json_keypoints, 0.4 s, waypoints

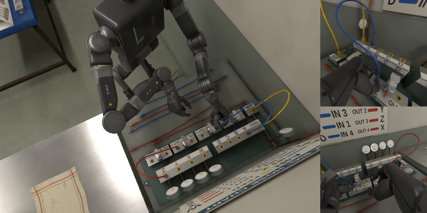R 443 -135 180, 61 33 -72, 52 -85 5, 13, tips 15 27 124, 15 67 125, 6 43 74, -10 40 66, -22 39 60. L 590 -66 77, 32 -62 -72, -89 -46 0, 21, tips 14 -21 124, 15 -72 125, 7 -43 71, -10 -41 62, -21 -40 56. Base. Camera 595 -443 1076, -29 24 -93, 76 65 -7
{"right": {"points": [369.7, -174.5, 266.0, 434.8, -120.7, 179.2, 451.7, -148.6, 180.8], "thumb": [15.2, 27.2, 124.4], "index": [14.9, 66.6, 125.3], "middle": [6.5, 43.3, 74.1], "ring": [-9.9, 40.2, 66.0], "little": [-21.5, 38.8, 59.8]}, "left": {"points": [552.0, 9.0, 162.4, 572.0, -75.0, 76.5, 608.8, -56.1, 76.5], "thumb": [14.5, -21.1, 123.9], "index": [14.7, -71.5, 125.4], "middle": [6.7, -43.4, 71.4], "ring": [-9.6, -40.9, 61.6], "little": [-21.5, -39.8, 55.9]}, "base": [0.0, 0.0, 0.000]}

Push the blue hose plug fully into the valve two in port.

{"right": {"points": [369.7, -174.7, 265.9, 434.9, -121.2, 179.0, 451.5, -148.7, 180.6], "thumb": [14.9, 27.4, 123.9], "index": [14.8, 66.2, 125.2], "middle": [6.4, 43.4, 74.3], "ring": [-9.9, 40.2, 65.7], "little": [-21.3, 38.7, 59.8]}, "left": {"points": [552.3, 7.9, 161.1, 574.6, -75.0, 75.3, 606.7, -58.4, 75.3], "thumb": [14.9, -25.2, 124.4], "index": [14.8, -66.3, 125.5], "middle": [5.7, -43.4, 74.2], "ring": [-9.6, -40.4, 65.4], "little": [-20.6, -38.7, 59.3]}, "base": [-0.1, 0.0, 0.000]}
